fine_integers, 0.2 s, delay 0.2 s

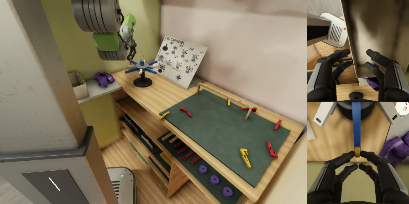R 684 -223 154, 10 9 -99, -60 80 1, 10, tips 19 -14 147, 18 12 148, -18 9 146, -18 -8 145. L 338 171 157, 2 -5 -100, 91 41 0, 39, tips 18 27 147, 18 -27 146, -18 -27 147, -18 27 146. Base. Camera -444 -316 558, 80 -7 -60, -8 -100 0
68407,-22350,15406,-9456,28614,801,1009,1870,-1363,14688,1842,1246,14758,-1842,892,14555,-1842,-757,14533,33770,17053,15713,16822,25968,-444,3868,1838,2743,14658,1842,-2725,14642,-1842,-2711,14666,-1842,2690,14624,0,0,0

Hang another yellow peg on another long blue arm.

68322,-22325,15871,-9454,28612,800,2241,1870,-2168,14685,1842,2190,14705,-1842,1932,14654,-1842,-1897,14632,33780,17047,15710,16823,25968,-424,3890,1838,2827,14598,1842,-2734,14636,-1842,-2748,14659,-1842,2721,14631,0,3,0
